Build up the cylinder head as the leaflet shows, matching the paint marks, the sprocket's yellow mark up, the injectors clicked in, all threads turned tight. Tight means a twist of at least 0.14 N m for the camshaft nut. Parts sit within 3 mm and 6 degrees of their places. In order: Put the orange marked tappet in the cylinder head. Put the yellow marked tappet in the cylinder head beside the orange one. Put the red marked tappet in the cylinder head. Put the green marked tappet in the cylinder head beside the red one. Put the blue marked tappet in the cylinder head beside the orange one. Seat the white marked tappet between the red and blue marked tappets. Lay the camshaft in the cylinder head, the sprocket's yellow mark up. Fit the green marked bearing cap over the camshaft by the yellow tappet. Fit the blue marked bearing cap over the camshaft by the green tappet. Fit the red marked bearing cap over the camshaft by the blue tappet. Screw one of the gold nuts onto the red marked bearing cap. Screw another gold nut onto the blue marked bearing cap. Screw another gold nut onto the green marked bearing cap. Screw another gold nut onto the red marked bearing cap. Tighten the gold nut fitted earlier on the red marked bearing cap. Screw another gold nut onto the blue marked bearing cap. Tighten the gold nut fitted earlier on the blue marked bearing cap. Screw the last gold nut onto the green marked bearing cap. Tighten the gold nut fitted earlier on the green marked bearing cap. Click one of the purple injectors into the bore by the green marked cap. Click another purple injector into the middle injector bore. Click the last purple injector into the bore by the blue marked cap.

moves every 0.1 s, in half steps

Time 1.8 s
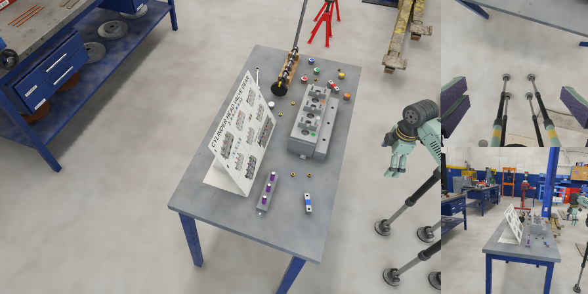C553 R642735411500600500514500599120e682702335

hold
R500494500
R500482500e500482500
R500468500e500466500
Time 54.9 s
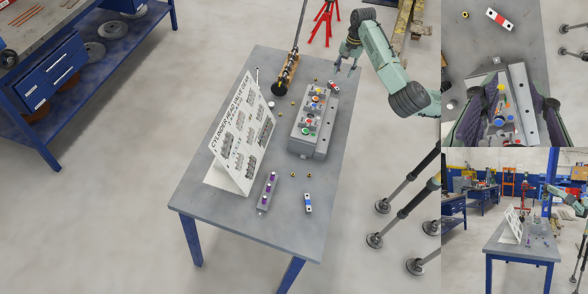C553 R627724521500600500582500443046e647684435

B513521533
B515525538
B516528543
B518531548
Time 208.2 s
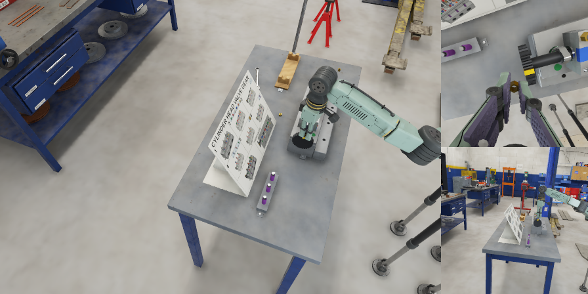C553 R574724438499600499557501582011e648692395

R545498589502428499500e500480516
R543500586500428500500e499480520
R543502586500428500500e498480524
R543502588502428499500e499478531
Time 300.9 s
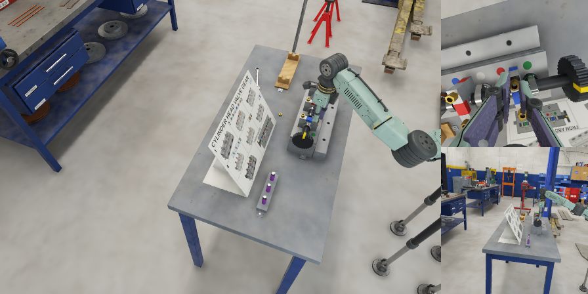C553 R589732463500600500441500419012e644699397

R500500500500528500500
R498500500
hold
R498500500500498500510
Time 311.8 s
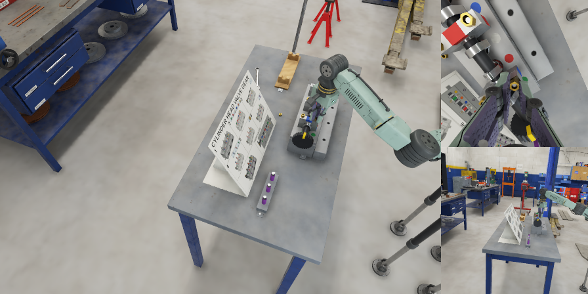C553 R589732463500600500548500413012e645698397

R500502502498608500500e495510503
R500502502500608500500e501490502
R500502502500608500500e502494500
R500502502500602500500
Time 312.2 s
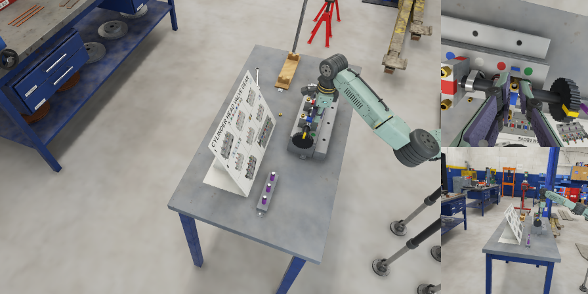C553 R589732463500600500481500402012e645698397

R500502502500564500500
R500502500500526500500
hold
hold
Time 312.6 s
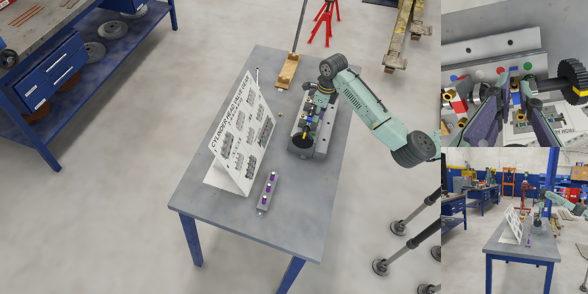C553 R589732463500600500446500416012e644700397

R500502500500502500510
R500502500500502500509
hold
hold
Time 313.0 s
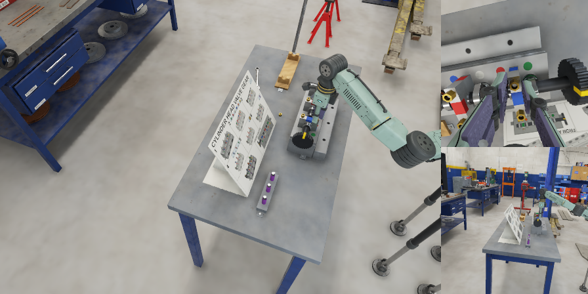C553 R589733463500600500445500416021e644700397

hold
hold
R500484500e503486503
R498468501500498500500e504476509
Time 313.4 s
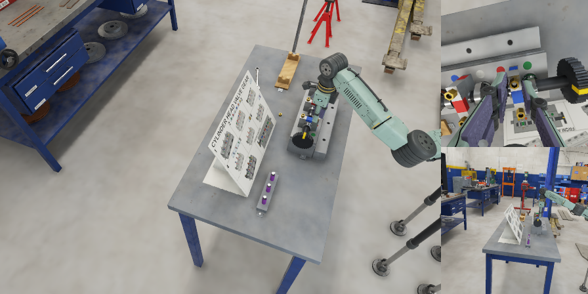C553 R589730463500600500445500416022e644699398

R486458505500486500503
R472460512500472500500
R454476520500456500500
R444494522500446500500
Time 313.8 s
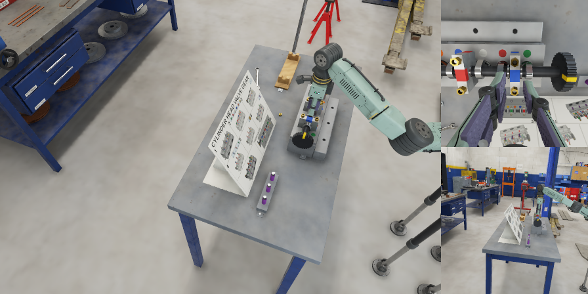C553 R582724466501600500468501405025e643695405

R453516518500456500500e488498542
R469528511500472502500
R486520505500486502500
R496508501
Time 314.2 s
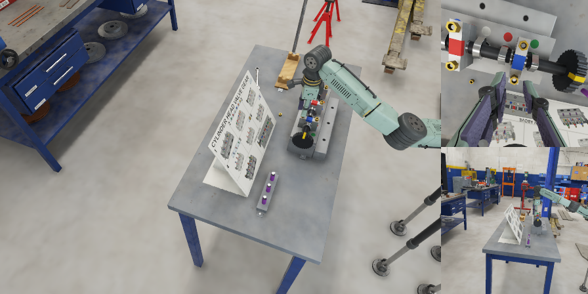C553 R576728468500600500485500401025e640695412

hold
hold
R500510500
R500522500
R498526500
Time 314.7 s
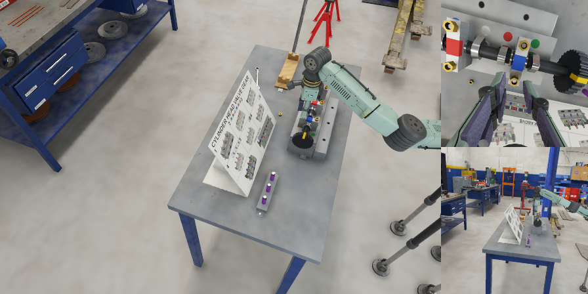C553 R576730468500600500485500401025e640697411

R498520500500500500482
R500512500
hold
R500500500
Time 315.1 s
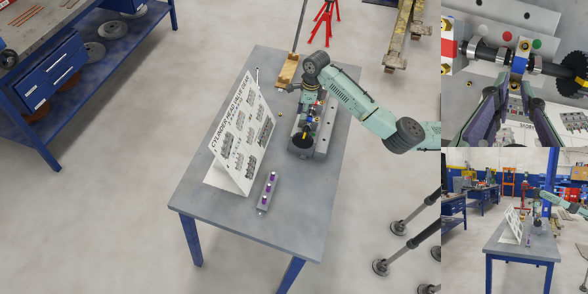C553 R576733468500600500485500401014e640698410

hold
hold
hold
hold
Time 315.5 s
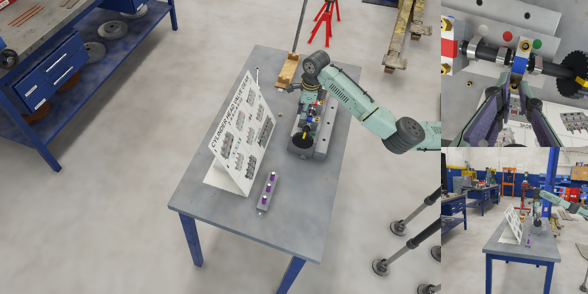C553 R576733468500600500485500401012e640698410

R500498500500506500500
R500498500500532500500
R500498500500558502500e498500501
R500498500500546502500
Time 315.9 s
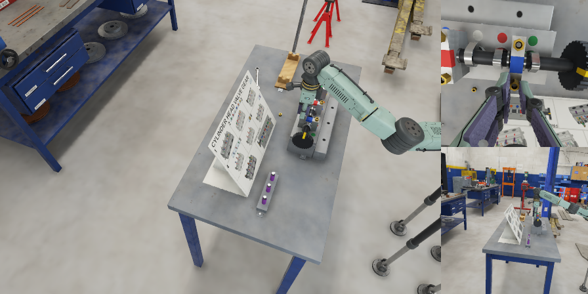C553 R576733468500600500465500406012e640699410

R500500500500520500500
hold
hold
R500500500500502500510
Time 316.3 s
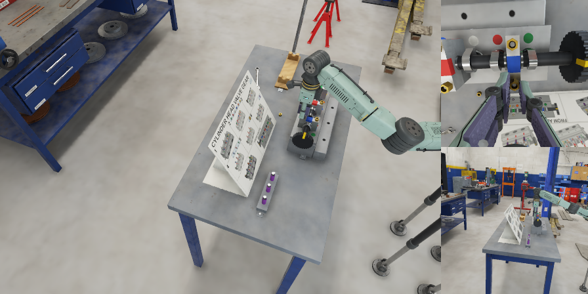C553 R576733468500600500458500409013e640699410

R500500498500502500509
hold
R500500500
hold
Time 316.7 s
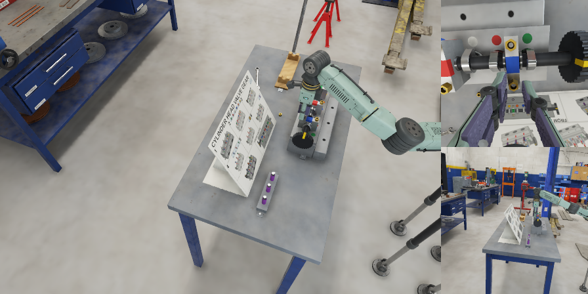C553 R576733468500600500457500410022e640699410

hold
hold
R500484500
R501468504
R504460517500498500500
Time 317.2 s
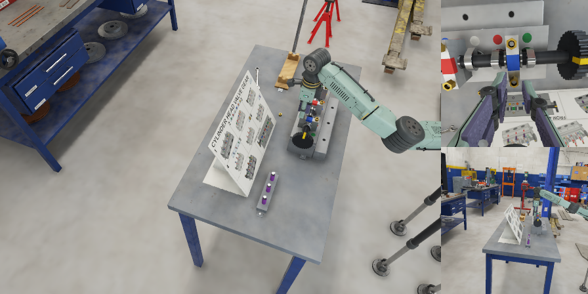C553 R576729469500600500457500410022e640698411

R508464537500496500506
R515472567500494500500e496480552
R521476593498490500500e497478571
R525484604498488500500e498482580
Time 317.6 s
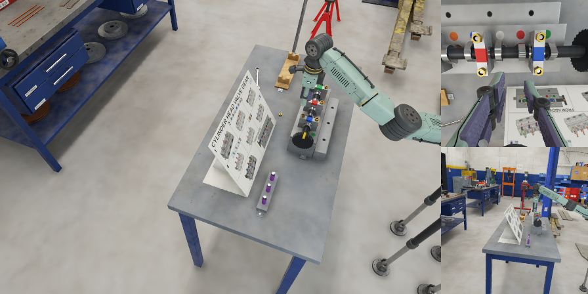C553 R579723482500600500461500408028e639693422

R526490609500490500500
R523498604502490500500
R521504595501490502500
R516512572500492502500
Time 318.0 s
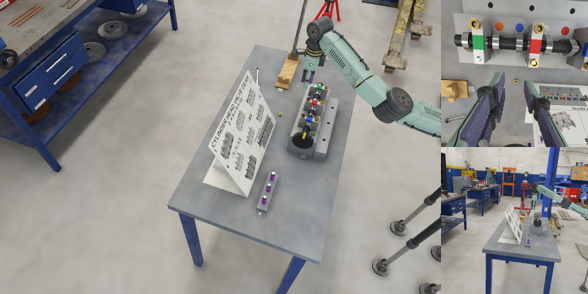C553 R584722504500600500469500405028e638693439

R510518544500496500500
R504514519
R501506504
hold
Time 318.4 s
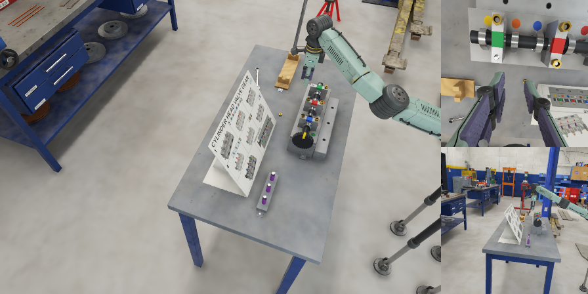C553 R585725510500600500470500404028e638694444

hold
hold
B500503500
B500507499
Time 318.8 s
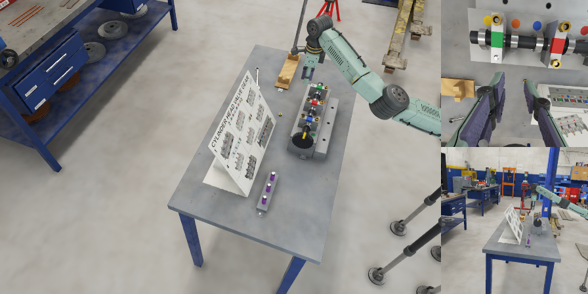C553 R585725509500600500470500405028e638694443

B499513498
B499518497
B499523496
B499528495
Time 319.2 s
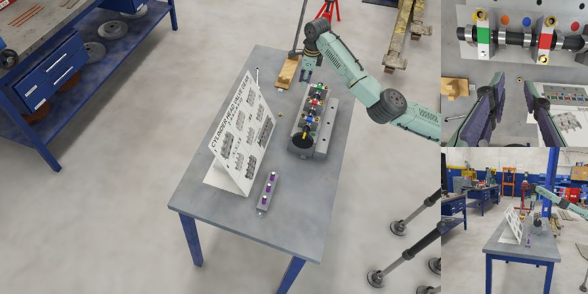C553 R581725504500600500469500405028e634694438

B499532495
B499535495
B498537494
B498540493
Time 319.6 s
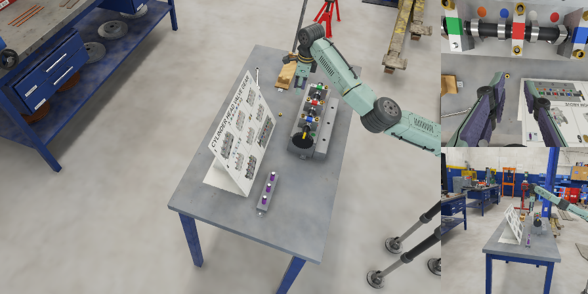C553 R574725495500600500468500405028e626694428

B498542493
B498543493
B498544493
B498543493
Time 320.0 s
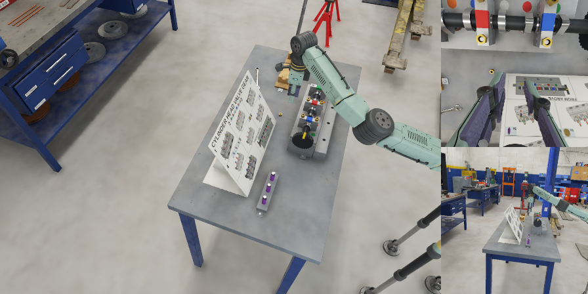C553 R567725485500600500466500406028e617694416

B499542493
B499540494
B498537494
B498535494
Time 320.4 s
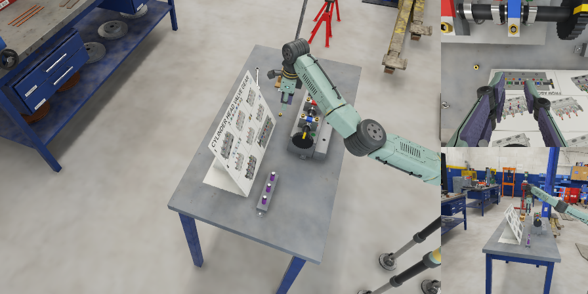C553 R558725475500600500464500407028e607694405

B499532495
B499528496
B499523496
B499517497
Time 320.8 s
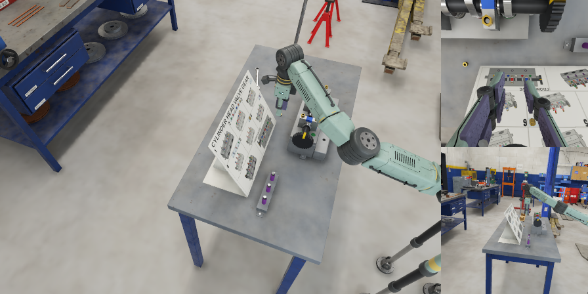C553 R552725467500600500463500407028e600694397

B499513498
B500508499
hold
hold
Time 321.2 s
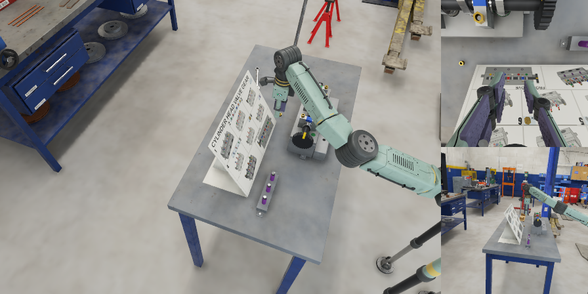C553 R550725465500600500463500407028e598694395

hold
hold
hold
hold
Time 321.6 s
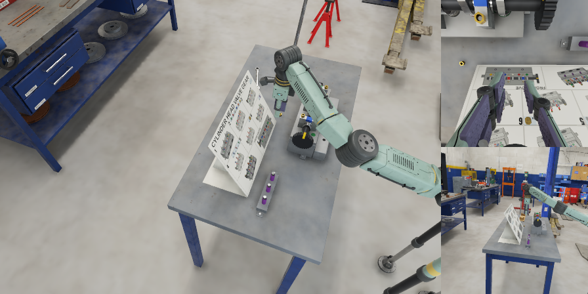C553 R551725465500600500462500407028e598694395

R502500509500478500500
R506500518500452500500
R510500529500426500500
R513500534500406500500e509494531
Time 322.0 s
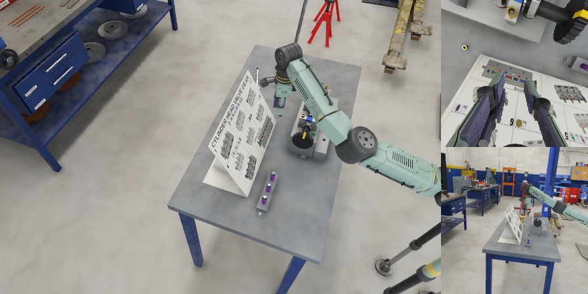C553 R552725470500600500503500400028e599694398

R514500538500396500500e513490534
R512500538500394500500e514492536
R511500540500394500500e516496539
R513500540500394500500e516496539
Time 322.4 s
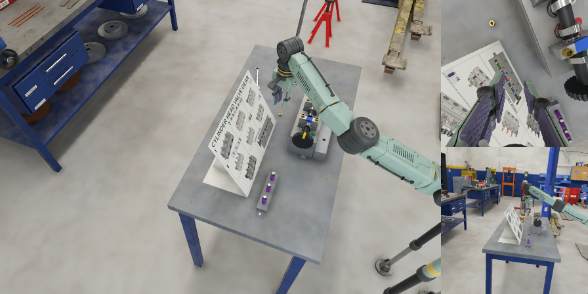C553 R555725478500600500573500432028e602693406

R513500540500394502500e517498539
R514500538500394502500e517500539
R513502540500392500500e521502540
R511506540502392500500e517502539
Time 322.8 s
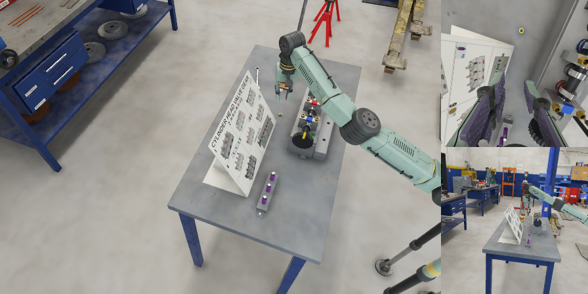C553 R557725487500600500600500503028e605693415

R511516540502394500500e514506534
R514526538500392500500e513512532
R514540538500392500500e506518526
R511554540500394500500e503524521
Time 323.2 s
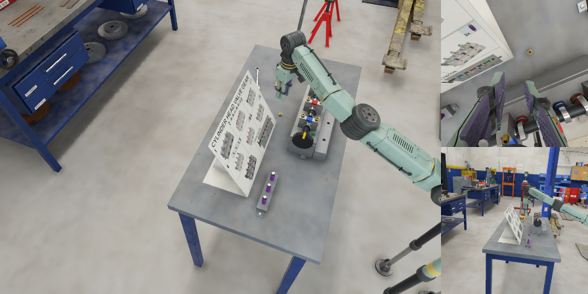C553 R560732495500600500568500573028e608695422

R511570540500394500500e500530518
R511580540500394500500e497536514
R514592538500394500500e493540511
R512594536500400500500e495542511
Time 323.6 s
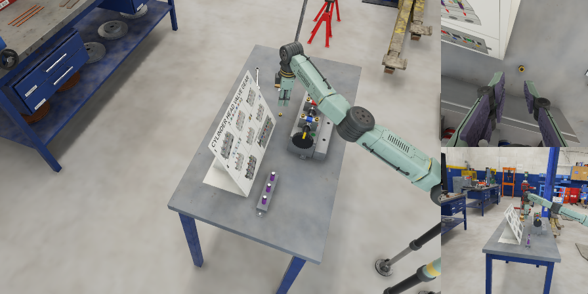C553 R562747502500600500507500600028e608702426

R508580527502426500500e493536504
R505558515501456502500e492524500
R503530507500480500500
hold
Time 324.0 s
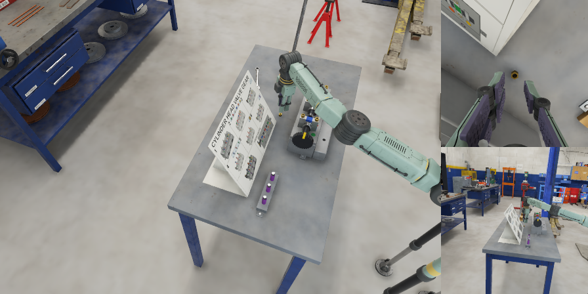C553 R564760506500600500469500595028e607708428

hold
hold
R500516500
R500532500
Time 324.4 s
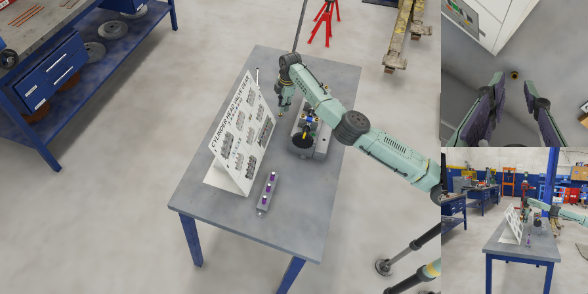C553 R564762506500600500469500595028e607709428

R500542500
R500540500
R500536500
R500530500501500502479
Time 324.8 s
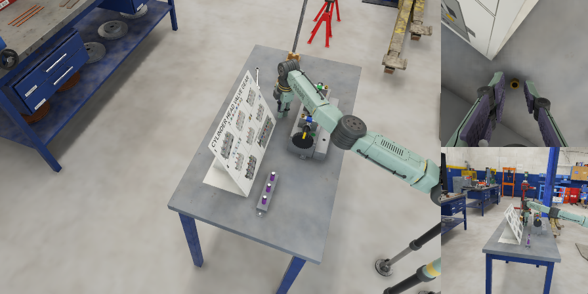C553 R564770506500600500469500595028e605713426

R500518500
R500508498500500500500
hold
hold
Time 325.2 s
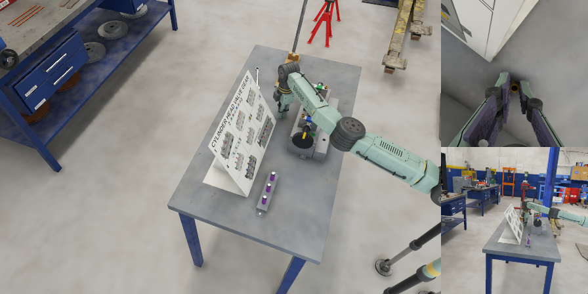C553 R564772506500600500469500595013e604714425

hold
hold
hold
R500470500
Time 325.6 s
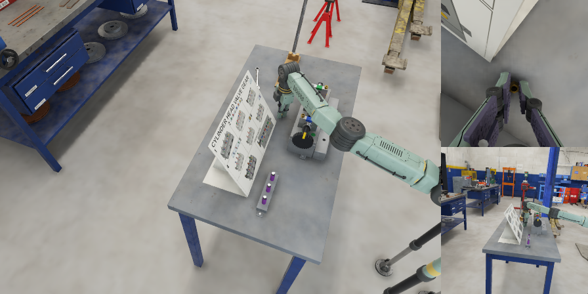C553 R564772506500600500469500595011e604714425

R502440500500498500500
R514416503500488500500e515456506
R527412506500476500500e517450508
R540404512500464500500e520446509
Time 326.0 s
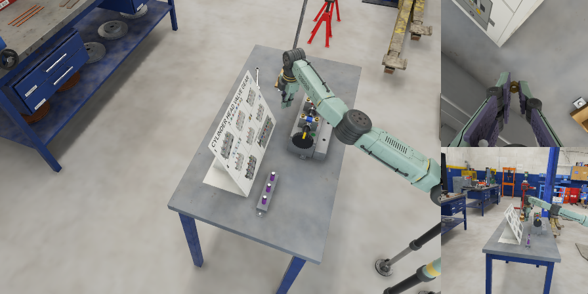C553 R567754507500600500458500591011e607706426

R553400512500456500500
R560396514500450500500
R562398515500444500500
R568412516499440498500
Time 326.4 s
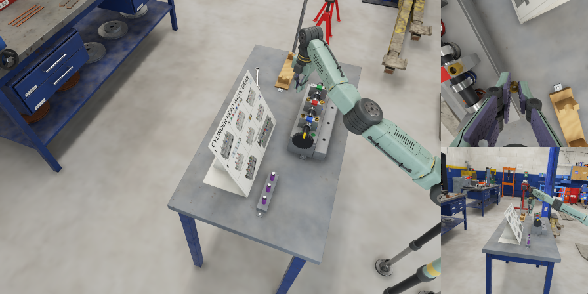C553 R580732510499600500426499568011e612695428

R572426517499438498500e538458515
R566458516500442500500
R558486514500448500500
R537516509500464500500
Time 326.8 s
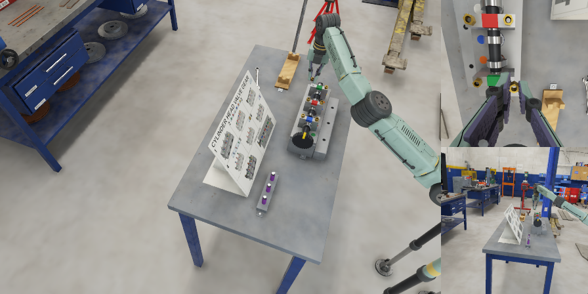C553 R594725514499600500406500534011e617689430

R523528506500478498500
R510520502500490498500
hold
R500502500
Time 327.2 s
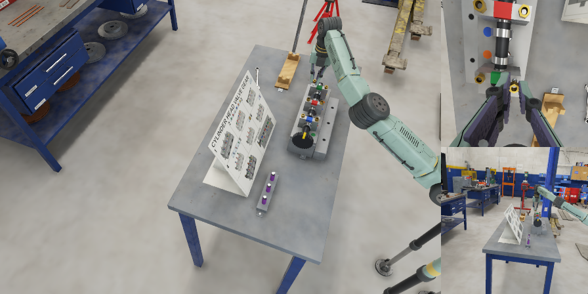C553 R596728514500600500404500527011e615690429

hold
hold
R498506500
R498512501
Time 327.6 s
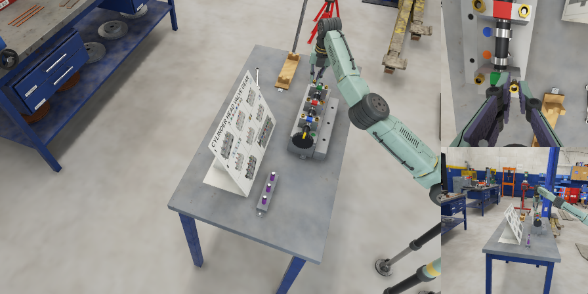C553 R595729514500600500404500527011e615690429

R498518501
R500516502
R500510500
hold
hold
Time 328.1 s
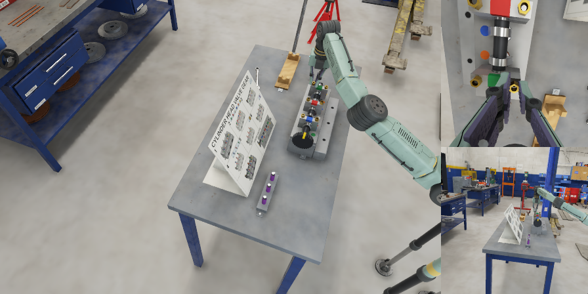C553 R595732514500600500404500527011e614691428

R500504500500548502500e500500500
R500504500500596502500
R500502500498618500500e499508504
R500502500498620500500
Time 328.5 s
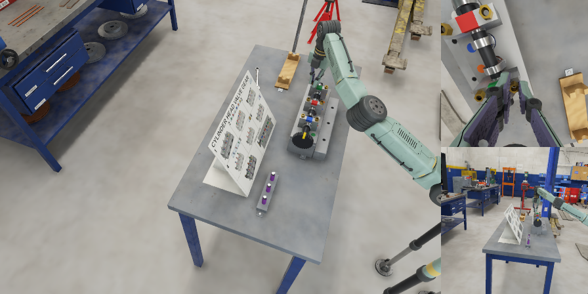C553 R595732515500600500433500574011e614692429

R500502500500618500500
R500502500500616500500e498508501
R500502500500616500500
R500502500500616500500
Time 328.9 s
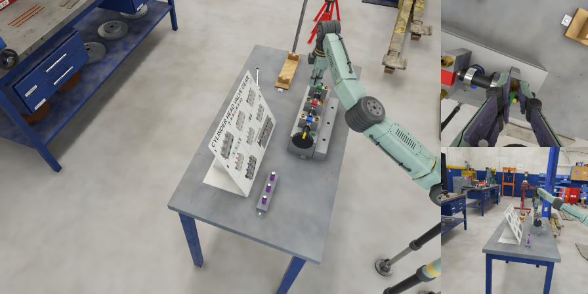C553 R596732515500600500512500599011e613694429

R500502500500618500500e498506501
R500502500500618500500
R500502500500616500500
R500502500500616500500e498506501
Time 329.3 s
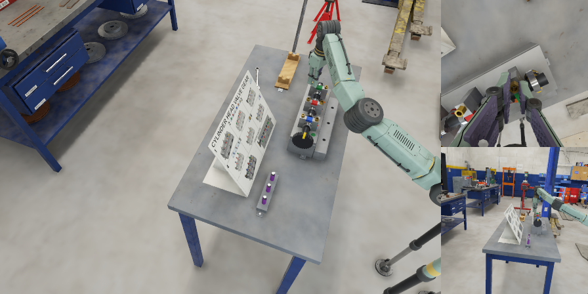C553 R596732515500600500584500555011e613696430

R500502500500618500500
R500504500500616500500e498504500
R500504500500618500500
R500504500500616500500
